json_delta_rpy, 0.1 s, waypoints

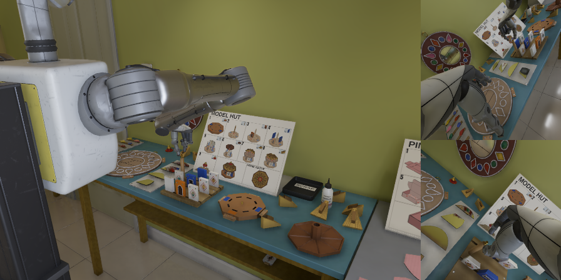R 628 50 159, 0 1 -100, 100 0 0, 18, tips 15 27 134, 17 75 135, 7 47 80, -11 43 71. L 498 403 222, 0 0 -100, -82 57 -1, 104, tips 9 10 133, 25 -112 135, 6 -113 135, -11 -113 131. Base. Camera -396 -704 650, 81 48 -33, 50 -86 -3

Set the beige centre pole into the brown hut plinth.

{"right": {"position": {"x": -3.5, "y": 1.4, "z": -3.6}, "grip": 0.18, "thumb": {"thumb_x": -0.1, "thumb_y": -1.0, "thumb_z": 0.6}, "index": {"index_x": 0.0, "index_y": 0.0, "index_z": 0.5}, "middle": {"middle_x": -0.2, "middle_y": 0.4, "middle_z": -0.3}, "ring": {"ring_x": 0.0, "ring_y": 0.3, "ring_z": 0.4}}, "left": {"position": {"x": 0.1, "y": 0.3, "z": -0.3}, "rotation": {"roll": 0.1, "pitch": 0.0, "yaw": 0.0}, "thumb": {"thumb_x": 0.0, "thumb_y": -0.1, "thumb_z": 0.0}, "middle": {"middle_x": 0.0, "middle_y": 0.1, "middle_z": 0.0}}}
